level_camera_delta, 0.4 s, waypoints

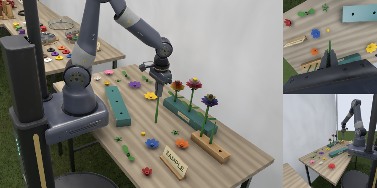R 120 650 1102, 1 100 0, -50 0 86, 7. Base. Camera 876, 3 51 86, 100 -6 0

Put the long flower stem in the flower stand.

R389488595501485500498 B500500500
